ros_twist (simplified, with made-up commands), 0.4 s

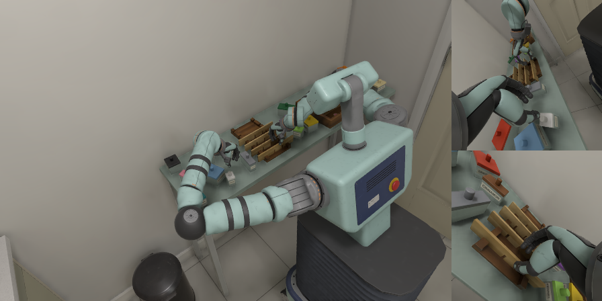R 462 -21 67, 0 0 -100, 100 0 0, 26, tips 13 20 104, 20 59 105, 5 59 105. L 426 238 142, 0 -1 -100, -36 93 0, 26, tips 12 -20 105, 20 -59 105, 5 -58 106. Base. Camera -304 648 978, 65 -35 -68, -57 -81 -13

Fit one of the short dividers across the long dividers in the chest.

right_twist: {linear: {x: -0.003, y: -0.003, z: -0.001}, angular: {x: 0.00, y: 0.00, z: 0.00}}
right_gripper: {position: 0.027}
right_thumb: {thumb_x: 0.000, thumb_y: 0.000, thumb_z: 0.000}
right_index: {index_x: 0.000, index_y: 0.000, index_z: 0.000}
right_middle: {middle_x: 0.000, middle_y: 0.000, middle_z: 0.000}
left_twist: {linear: {x: 0.001, y: -0.002, z: -0.001}, angular: {x: 0.00, y: 0.00, z: 0.00}}
left_gripper: {position: 0.025}
left_thumb: {thumb_x: 0.000, thumb_y: 0.000, thumb_z: 0.000}
left_index: {index_x: 0.000, index_y: 0.000, index_z: 0.000}
left_middle: {middle_x: 0.000, middle_y: 0.000, middle_z: 0.000}
cmd_vel: {linear: {x: 0.000, y: 0.000}, angular: {z: 0.000}}
